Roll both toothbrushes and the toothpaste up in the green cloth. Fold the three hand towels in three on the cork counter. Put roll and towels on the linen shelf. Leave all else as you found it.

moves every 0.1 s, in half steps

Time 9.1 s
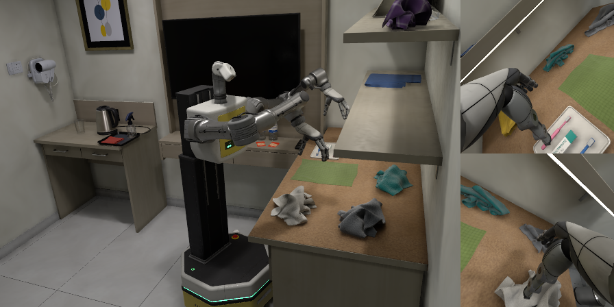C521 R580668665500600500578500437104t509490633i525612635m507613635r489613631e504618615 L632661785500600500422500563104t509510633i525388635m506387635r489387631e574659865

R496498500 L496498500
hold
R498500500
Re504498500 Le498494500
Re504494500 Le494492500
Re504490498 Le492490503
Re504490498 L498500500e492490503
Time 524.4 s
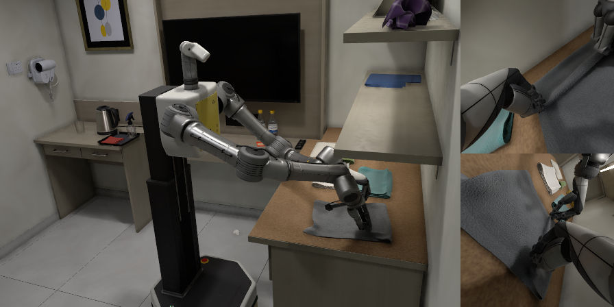C521 R612712584537592485523507597000t519552631i527558635m505559636r489549629e508632567 L624712635513599496405514528000t518455635i526443637m506441635r489449631e546679719

Rt502522488 Lt504466483
Rt502522488 Lt504466483
Rt502522488 Lt504466483
Rt502521488 Lt504467483
Rt500513493i496489495m501494497r500505501 Lt503475488i496516493m500504497r500495501
Rt497493500i498503499m501507499r500516502 Lt499498497i499496500m500492500r500483501
Rt496477503i499516500m501512499r500526502 Lt497518499i500483499m500487500r500478501
Rt495474503i500514500m501518500 Lt496524500i498480500m500485501r500478500
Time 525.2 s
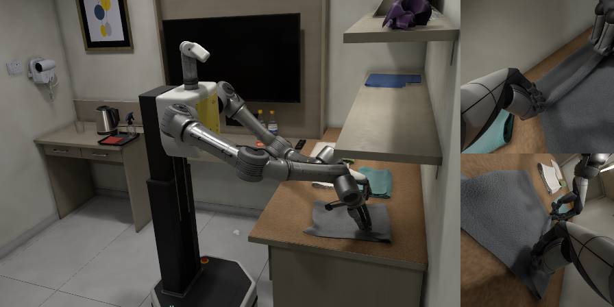C521 R612712584537592484523507597004t518544632i525564635m506565634r489566631e508632567 L624712635513599496405514528006t517458633i527437637m506434634r489433632e546679719

R496496502t496477502i500515501m500514501r500510500 Lt496522501i498483499m500486501r500489499
Rt498489501r500506500 Lt499509500i498492499m500493501r500495499
Rt499496500m500502500 Lt500501500i499498499
hold
hold
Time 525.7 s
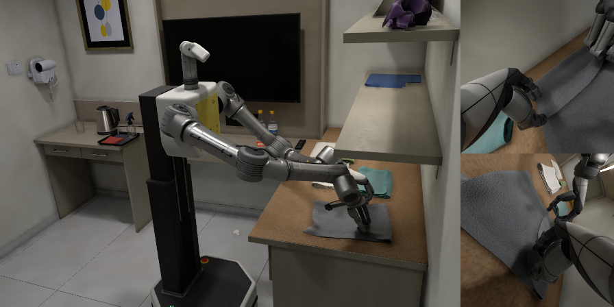C521 R611712584537592484523507597040t514523634i525578636m506579635r489579632e508632567 L624712635513599496405514528040t514477634i525421635m506421636r489421632e546679719

hold
R496498502
R494498500 L496498502
R494498498 L494498502
R494496496
R494496498 L496498502
R494496498 L496498502
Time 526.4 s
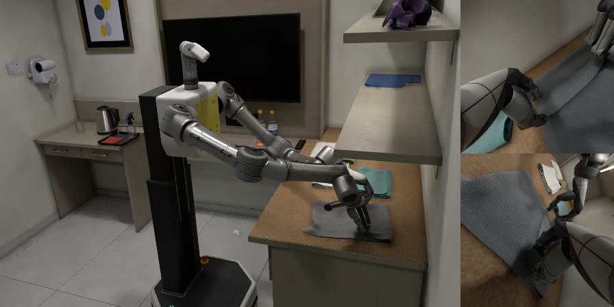C521 R611712583537592485523507597040t514523634i525578636m506579635r489579632e507632566 L623712635513599496405514528040t514477634i525421635m506421636r489421632e546679719

R494498498 L496498502
R494496498 L496498502
R494494500 L496496502
R494494500 L496494502
R496494500 L496494502
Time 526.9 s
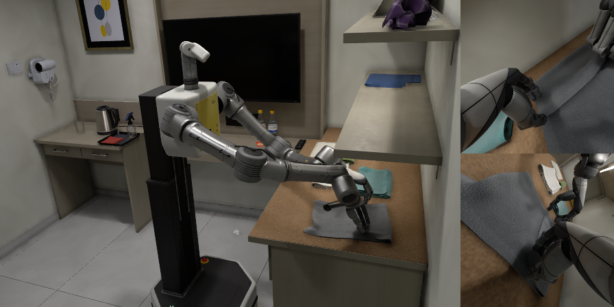C521 R610712583537592484523507597040t514523634i525578636m506579635r489579632e506631565 L623711636513599496405514528040t514477634i525421635m506421636r489421632e546679720

R496494500
R496494500 L498496502
hold
L498496502
hold
R498496502
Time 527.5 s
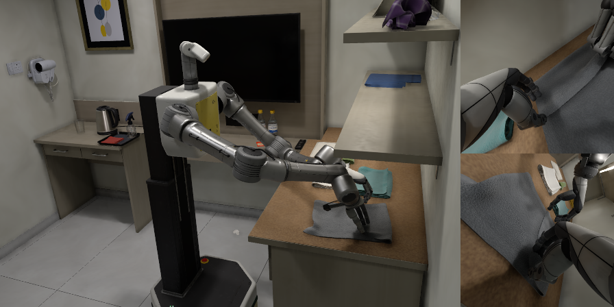C521 R610711582537592484523507597040t514523634i525578636m506579635r489579632e506631564 L623711636513599496405514528040t514477634i525421635m506421636r489421632e546679720

hold
L498496502
R494488502 L496488502
R492476503502504502500 L494476502500500502500
R488462503504508502500 L490464503502500504500
R484454503504510502500e489470481 L488454503502500504500
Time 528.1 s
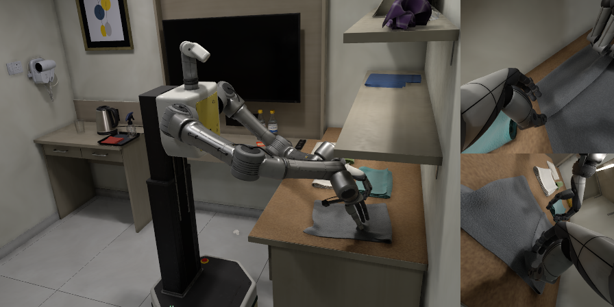C521 R608706583536592485527505596040t514523634i525578636m506579635r489579632e504628562 L621706636512599497405512528040t514477634i525421635m506421636r489421632e547679719

R482458503506510502500e487470481 L486458505502500504500
R482466503506512504500 L484466505500500504500
R480474503506514504500 L482478505500500504500
R476480506508516503500 L482482505
R472482506508520503500 L478484506500500502500
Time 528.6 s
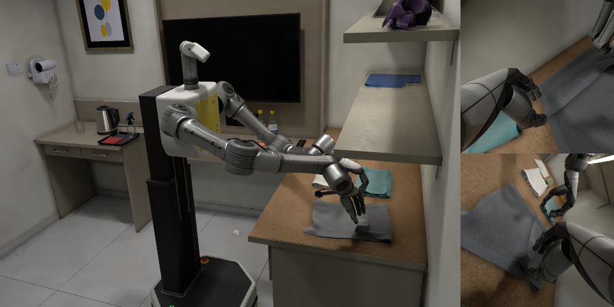C521 R604699583532594486537501593040t514523634i525578636m506579635r489579632e499621555 L618700637509600498405509528040t514477634i525421635m506421636r489421632e547678720

R470482506510522503500 L475486508502498502500
R470482506510524503500 L473486508
R468484506510526505500 L471488508500500504500
R469486508510528505500e483464485 L471490508500500504500e498502506
R467486509510528503500e485462487 L471490508
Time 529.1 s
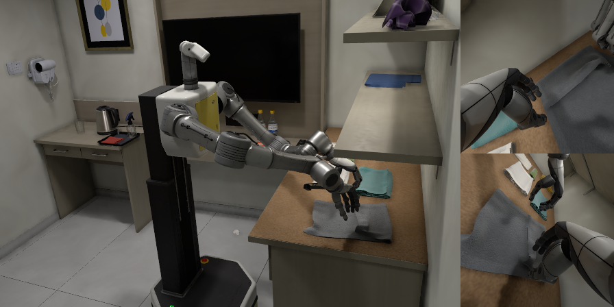C521 R596696584525596488559495581040t514523634i525578636m506579635r489579632e493612550 L610697638507600498404507528040t514477634i525421635m506421636r489421632e546679721

R467490509510528501500e481466487 L469490510
R465490509512530503500e475482484 L469492508500498502500
R465492513512530503500 L471494508
R465496513510530503500 L471494508
R469498510508530501500 L473496508502500502500
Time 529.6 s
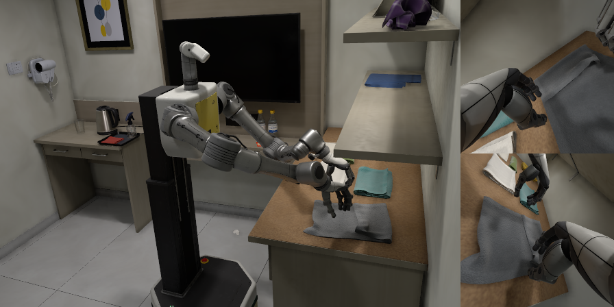C521 R587694586520598491578490562040t514523634i525578636m506579635r489579632e484611544 L603695640506600499404506527040t514477634i525421635m506421636r489421632e544682722

R471496508508530501500 L473498508502500504500
R473498508506530504500 L475498508
R474502506506532506500 L475502510
R475506508506534506500 L473504510500498502500
R473508508506536504500 L473506510
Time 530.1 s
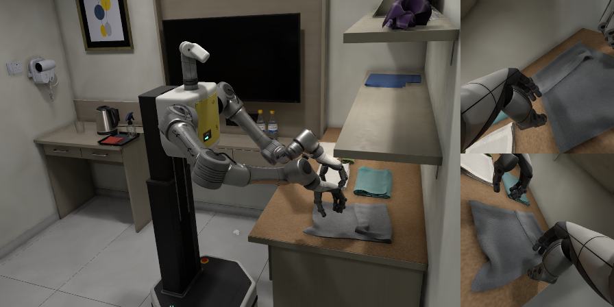C521 R580695588514599492592490537040t514523634i525578636m506579635r489579632e475624541 L596696642504600499404504526040t514477634i525421635m506421636r489421632e541685723

R471508508504538504500 L471506508
R471510508504538506500 L471510510500500502500e489506509
R473512510506538506500 L473512510e497500516
R475512510506538506500 L475510510500500502500e501500516
R475514508506536506500 L475512510
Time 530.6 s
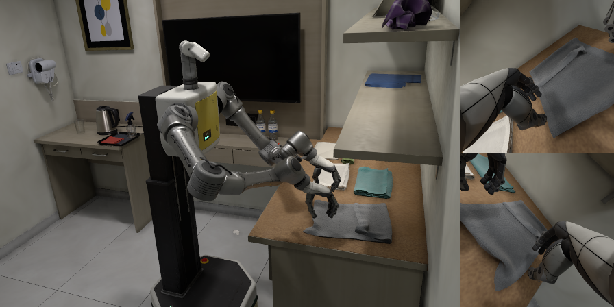C521 R574698589508600494600493506040t514523634i525578636m506579635r489579632e471633542 L590698644503600500403503526040t514477634i525421635m506421636r489421632e538687726

R476514506506534506500 L475512508500500502500
R476514506504530506500 L477512508500498502500e492506507
R479512508504528506500 L479508508e501500510
R482510507504524504500 L482508507e503500510
R486508505504520502500 L484508507500500502500
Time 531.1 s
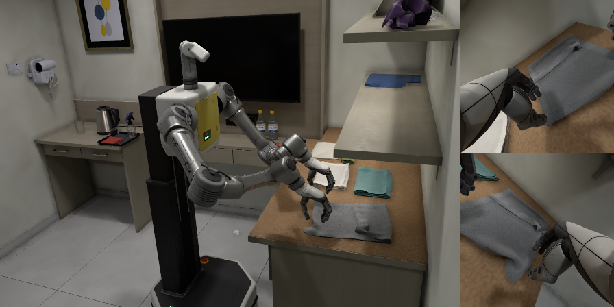C521 R568702590502600499597497478040t514523634i525578636m506579635r489579632e471640543 L584702645502600500403502525040t514477634i525421635m506421636r489421632e537689729

R490504503502514502500e506504504 L488506507
R492502503500510502500 L492502505
L496500502
R498500504
R498498502500500500500
R498498502
